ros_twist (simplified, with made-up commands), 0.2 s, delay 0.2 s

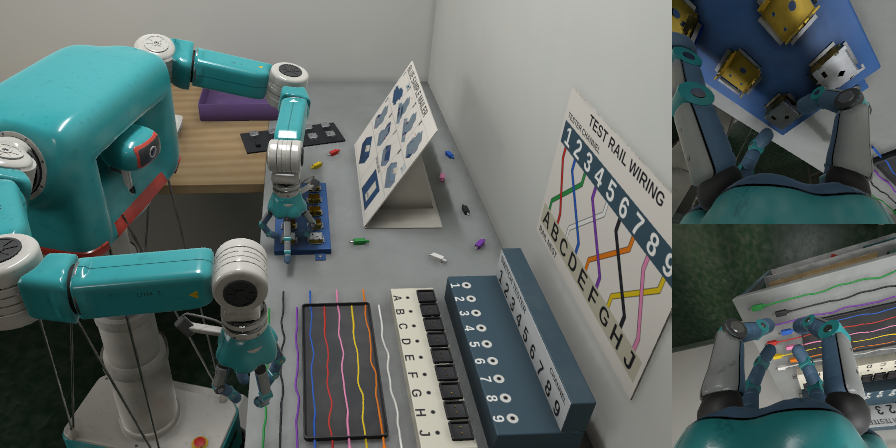R 523 -451 167, -1 0 -100, 68 73 0, 33, tips 0 -23 123, 22 0 123, 0 23 123, -23 0 123. L 415 85 29, 0 0 -100, 96 27 0, 40, tips 0 26 111, 95 0 110, 0 -27 111, -94 0 110. Base. Camera 761 -992 870, -17 80 -58, 97 22 2

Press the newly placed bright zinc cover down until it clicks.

right_twist: {linear: {x: 0.000, y: 0.000, z: 0.000}, angular: {x: 0.00, y: 0.00, z: 0.00}}
right_gripper: {position: 0.033}
right_thumb: {thumb_x: 0.000, thumb_y: 0.000, thumb_z: 0.000}
right_index: {index_x: 0.000, index_y: 0.000, index_z: 0.000}
right_middle: {middle_x: 0.000, middle_y: 0.000, middle_z: 0.000}
right_ring: {ring_x: 0.000, ring_y: 0.000, ring_z: 0.000}
left_twist: {linear: {x: -0.060, y: -0.006, z: 0.009}, angular: {x: 0.00, y: 0.00, z: 0.00}}
left_gripper: {position: 0.039}
left_thumb: {thumb_x: 0.000, thumb_y: 0.000, thumb_z: 0.000}
left_index: {index_x: 0.000, index_y: 0.000, index_z: 0.000}
left_middle: {middle_x: 0.000, middle_y: 0.000, middle_z: 0.000}
left_ring: {ring_x: 0.000, ring_y: 0.000, ring_z: 0.000}
cmd_vel: {linear: {x: 0.000, y: 0.000}, angular: {z: 0.00}}
